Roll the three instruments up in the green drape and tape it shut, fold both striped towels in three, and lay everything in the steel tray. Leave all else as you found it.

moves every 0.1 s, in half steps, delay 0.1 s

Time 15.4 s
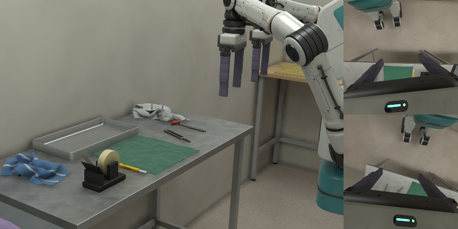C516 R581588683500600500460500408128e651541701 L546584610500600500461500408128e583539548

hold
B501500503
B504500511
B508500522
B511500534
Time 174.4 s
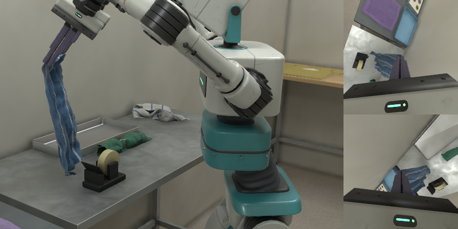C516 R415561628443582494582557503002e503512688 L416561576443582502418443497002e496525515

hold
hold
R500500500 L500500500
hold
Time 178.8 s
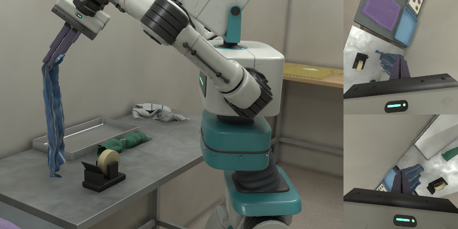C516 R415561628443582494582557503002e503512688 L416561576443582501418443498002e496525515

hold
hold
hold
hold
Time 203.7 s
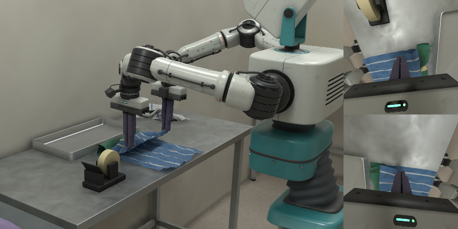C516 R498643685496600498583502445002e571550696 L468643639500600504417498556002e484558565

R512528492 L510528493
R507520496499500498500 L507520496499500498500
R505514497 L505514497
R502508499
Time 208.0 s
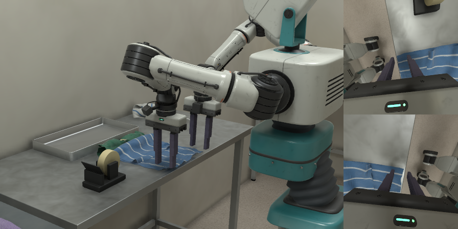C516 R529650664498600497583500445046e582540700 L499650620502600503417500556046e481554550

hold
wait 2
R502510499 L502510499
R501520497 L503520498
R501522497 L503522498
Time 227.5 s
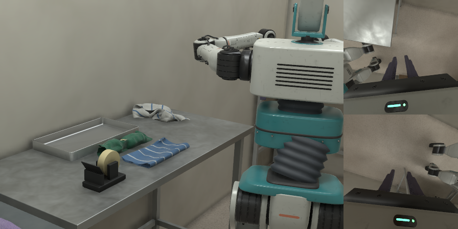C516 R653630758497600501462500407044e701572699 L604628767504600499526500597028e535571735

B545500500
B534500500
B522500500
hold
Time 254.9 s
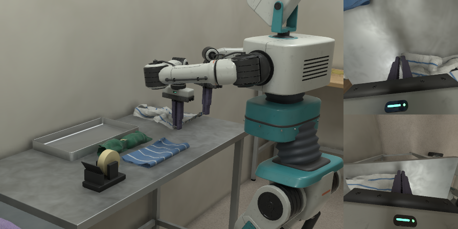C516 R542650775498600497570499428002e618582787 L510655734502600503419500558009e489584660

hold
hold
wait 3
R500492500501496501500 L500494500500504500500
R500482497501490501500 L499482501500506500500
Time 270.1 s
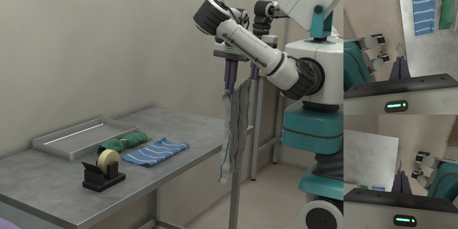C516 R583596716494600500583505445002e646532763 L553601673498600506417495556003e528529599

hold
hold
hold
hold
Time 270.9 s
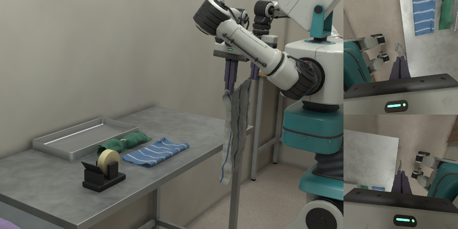C516 R583596716494600500583505445002e646532763 L553601673498600506417495556003e528529599

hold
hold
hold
R492508506499500498500 L493508504499500498500
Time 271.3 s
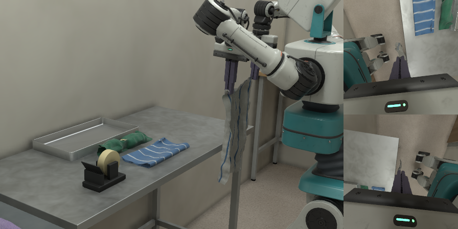C516 R583596716494600500583505445002e646532763 L553601673498600506417495556003e528529599

R483516511498500497500 L485516510498500497500
R475526517497500495500e484508501 L475526517497500495500
R470530523496500493500 L467530520496500493500
R466532525496500493500 L466530521496500493500
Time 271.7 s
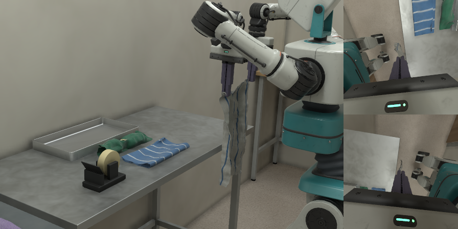C516 R579600719496600498583502445002e643534763 L550604675500600504417498556003e527531601

R465530524497500495500 L464530522497500495500
R464528525497500495500 L465528524497500495500
R462526526497500495500 L465526524498500494500
R462526526 L464526525
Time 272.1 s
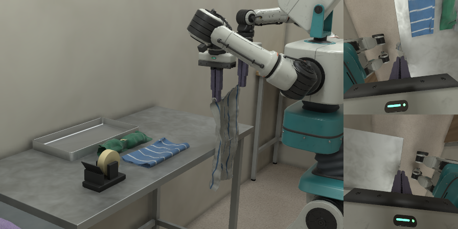C516 R571606724501600495583496445002e637538763 L542611680505600500417504556003e524536606

R460524527 L462522526500500500500
R460522527 L462520526
R459522528 L462522526
R459522528 L462520526
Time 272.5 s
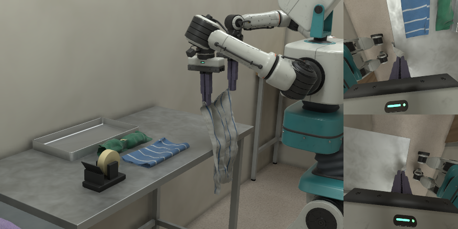C516 R563612730503600494583494445002e630542763 L534616685507600500417506556003e523541611

R459520528 L461518524
R459518528 L462516526
R457516529 L460516527
R457516529 L460514527
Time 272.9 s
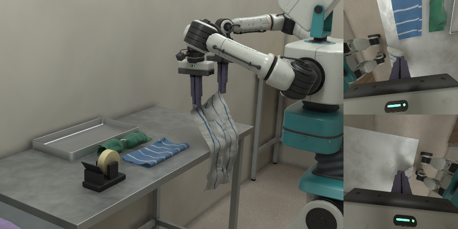C516 R553617736503600494583494445002e624545761 L525620691507600500417506556003e522545617

R457516529 L459514528
R455514530503500505500 L459512528503500505500
R454510531506500508500 L457510529506500508500
R454508531507500510500 L454506529507500510500
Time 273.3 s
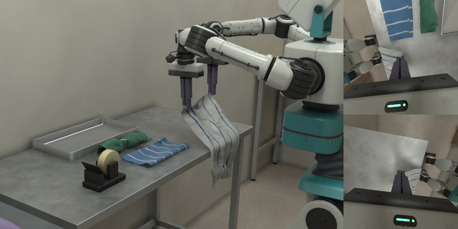C516 R543620743502600495583496445002e617549758 L516624697506600500417505556003e523549623

R452508533508500512500 L454508531508500512500
R449510532509500513500 L452508533509500513500
R450508534510500515500 L454506531510500515500
R452506533510502515500 L454504531510500515500
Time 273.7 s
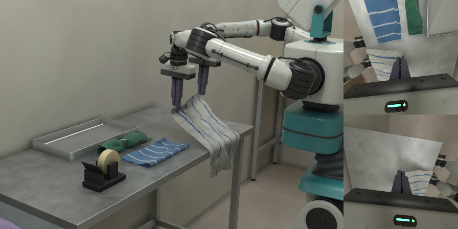C516 R533622750494600500583505445002e612551755 L506625704498600506417495556003e524551627

R452504533510500515500 L454504531510498515500
R457500529511500517500 L457502529511500517500
R465496524511500517500 L464496525511500517500
R472492516509500513500 L474490518509500513500
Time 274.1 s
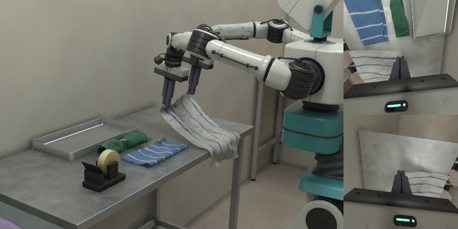C516 R522623757483598508582519445002e609553753 L496626711486598513418481555003e525553630

R479488512508500512500 L480488513508500512500
R487488509506500508500 L484490508506500508500
R493490507503500508500 L491492504504500507500
L495496503
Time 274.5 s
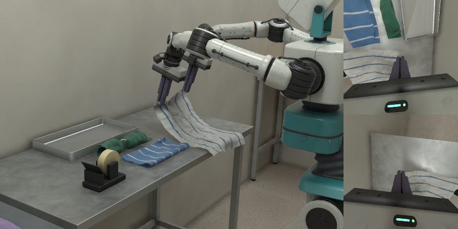C516 R518621760474596514580529447002e610552754 L491624714478596519420471553003e525551629

hold
R499500498
hold
hold
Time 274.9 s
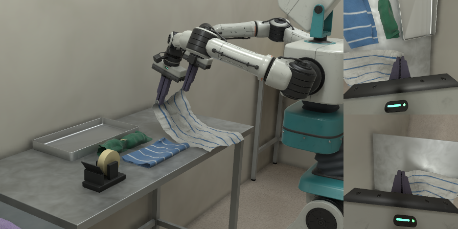C516 R517620761472595514579531447002e611552754 L490623715476595520421469553003e524551629

hold
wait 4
R496496505501500502500 L498500501501500502500
R492490510 L499498503
R491488511501500502500 L499496503501500502500
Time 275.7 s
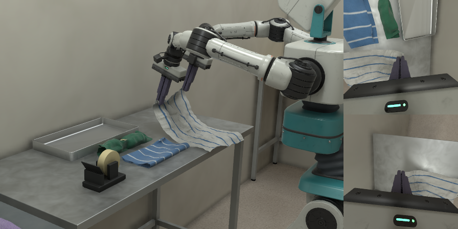C516 R517620761472595514579531447002e611552754 L490624715476595520421469553003e524551629

R491490511504500502500 L498496504502500503500
R491492511
R492490510502500503500 L498498501501500502500
R494494506 L498498501501500502500
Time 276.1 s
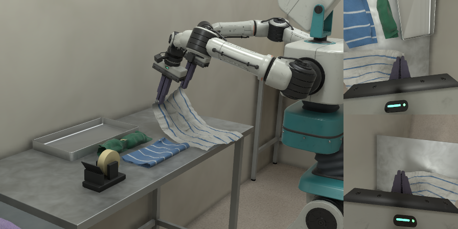C516 R515618763471594516579533448002e610552753 L490623715475594521422467553003e524551628

R496494505
L497500499
R498500501
hold
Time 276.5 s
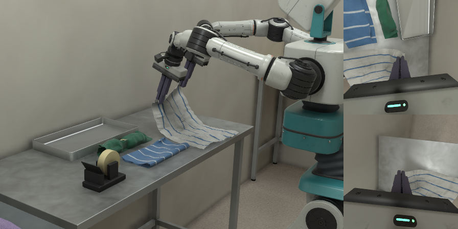C516 R514617764470594516578534448002e609552753 L490623716474594522422466552003e524550628

hold
hold
R509500496499502498500 L502500496
R519502489498504497500 L504502495496502498500
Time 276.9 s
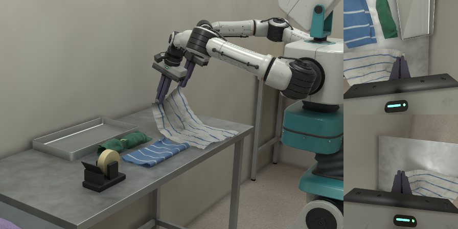C516 R514617764470594516578534448002e609552753 L490623716474594522422466552003e524551628

R526504482496506493500e512486504 L506504491494506494500
R533508478494506492500 L508506490494508492500
R536510475493508490500 L511508488493506490500
R538514474493508490500 L513510487493506490500
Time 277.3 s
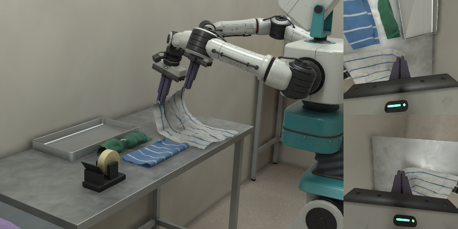C516 R520618760475596514577528443002e612549754 L492624714480596519423472557003e524551628

R535516474493504490500 L514510485492506491500
R535518474493502490500 L515512483492504491500
R534520475492502491500 L518516483492502491500
R532524476492502491500 L518520483492500491500
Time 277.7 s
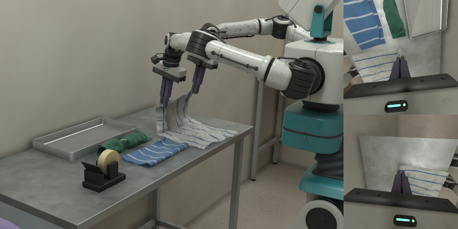C516 R528622754482598510577520440002e614549756 L495626710488598515423481561003e524553629

R530526477492500488500 L519522482492500491500
R528530477492500488500 L521524481494500492500
R526530478494500492500 L521526481494500492500
R525530480496500493500 L519528482494500494500
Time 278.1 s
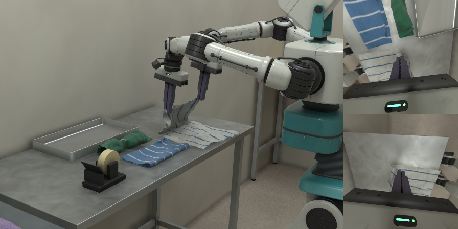C516 R534628749490599504578510438002e615551757 L500631707494599510422489562003e523555628

R524532482497500495500 L518528483494500494500
R524534482495500496500 L516530484497500495500e498502497
R523536484494500494500 L517530486497500495500e498504497
R522536485496500493500 L515530487495500496500
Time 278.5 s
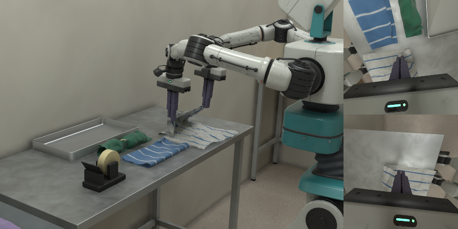C516 R540635744493600501578506438002e616553759 L504638703498600506422495562003e522557627

R519536485 L514532488495500496500
R515538487498500497500 L512532489498500497500
R515534490 L510530490498500497500
R512532492499500498500 L507526493
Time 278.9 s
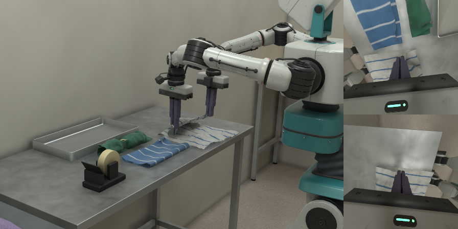C516 R544644741497600498578502438002e617557760 L507645701501600504422498562003e522559627

R510526493499500498500 L506520494499500498500
R507516496499500498500 L504516495
R503508498499500498500
L499502498
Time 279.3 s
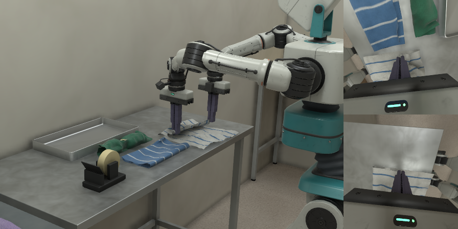C516 R545648740497600498578501438002e617559761 L508649700502600503422500562003e521562626

hold
hold
R495488503501500502500 L497492502
R492476506 L492482506501500502500
R488464511502500503500 L487470509502500503500
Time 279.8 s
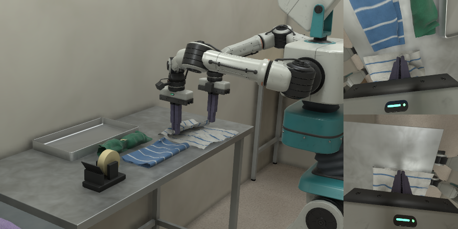C516 R545648740497600498579501438002e617559761 L507649700502600503421500562003e521562627

R483454514505500504500 L483464511503500505500
R478450517505500504500 L480462516504500507500
R475454517504500507500 L476462518503500508500
R473458521504500507500 L475462520504500507500
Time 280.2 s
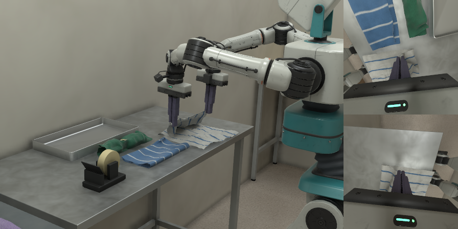C516 R541638743494600500578505438002e617555760 L504641702499600506422495562003e522558627

R470460523507500507500 L473464521506500508500
R469464521508500509500 L470464523506500508500
R470470523508500509500 L468466524507500510500
R469474526507500510500 L469470526508500512500
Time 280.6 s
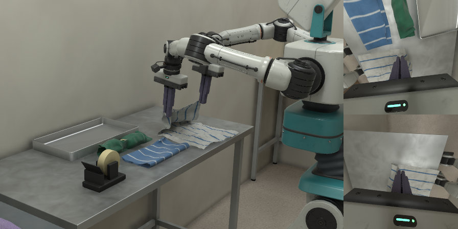C516 R535629747488599505578512439002e616552758 L498633707493599510422489562003e523556629

R467476527507500510500e494488492 L467474527508500512500
R469484526508500509500 L468482524508500509500
R473492521508500509500 L471494522507500507500
R481502515504500507500 L480508516504500507500
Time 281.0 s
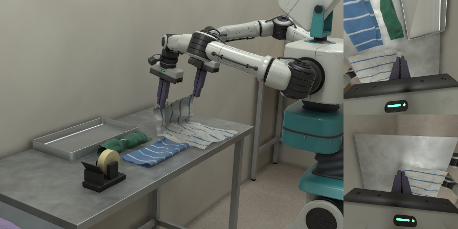C516 R528624753482598510577521440002e614550756 L491627713486598516423479561003e525554631

R491508508502500503500 L488516511
R501512502 L498520501
R510514493499500498500 L507522493499500498500
R517516486496500493500 L514522485497500495500
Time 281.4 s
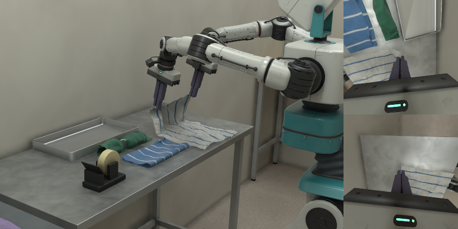C516 R525625755479597513576525440002e614551756 L488629715483597518424476560003e525557633

R522518483494502492500 L519522482493500493500
R525518480492502491500 L524520479492500491500
R531516479490500490500 L528518477492500491500
R532516476493498490500 L528518477492500491500
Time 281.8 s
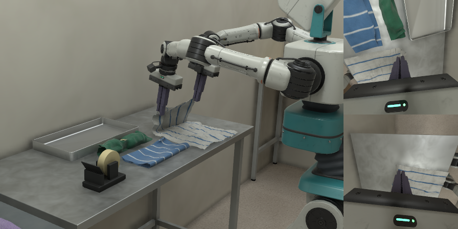C516 R530630751484598508577518439002e614552757 L492634712488598514423482561003e524558632

R530520477493500490500 L528520477492500491500
R528524481494500492500 L524522479494500492500
R526526482496500493500 L521522481496500493500
R525528483496500493500 L519522482494500494500
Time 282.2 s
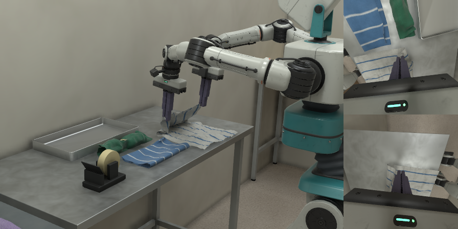C516 R536634746490599503578509438002e615553759 L499639707495599509422490562003e523559630

R523528484496500493500 L518522483494500494500
R522528485497500495500 L516522484495500496500
R517528486498500497500 L514522485497500495500
R515528487498500497500 L514520488498500497500
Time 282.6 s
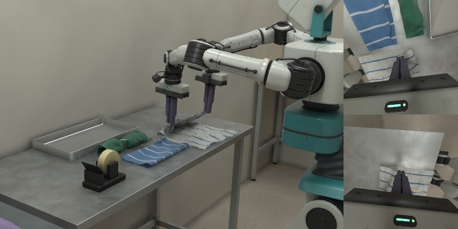C516 R542640742495600500578504438002e616556760 L503644703499600505422496562003e522561629

R515528490498500497500 L512520489496500498500
R513526491498500497500 L510516490
R512522492 L509514492499500498500
R508516494499500498500 L506512494499500498500
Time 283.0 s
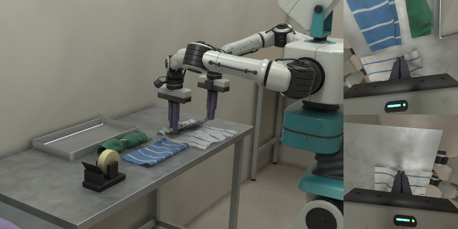C516 R545646740497600498579501438002e616558760 L506648701501600503422499562003e522562628

R505512497 L502508496
R503508498 L502504499
hold
hold
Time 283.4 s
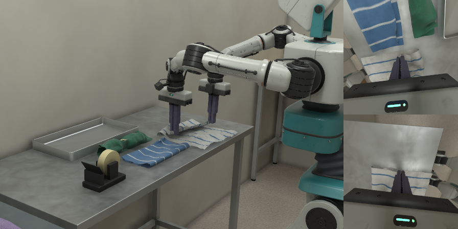C516 R546649739498600498579501438002e616560761 L507650700502600503422500562003e521563627

hold
R500504500 L502504496
R500510500 L506510491
R500514500 L505512489
R500512500 L505512489499500498500
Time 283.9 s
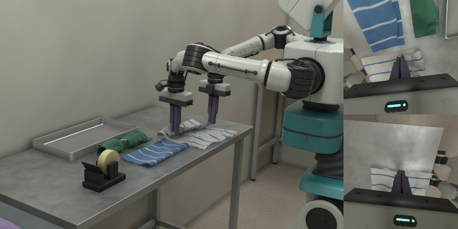C516 R546650739498600498579501438002e616560761 L507650700502600503422499562003e521563626

R500512500 L506510491
R502512499 L506510491
L503506493
L501502497
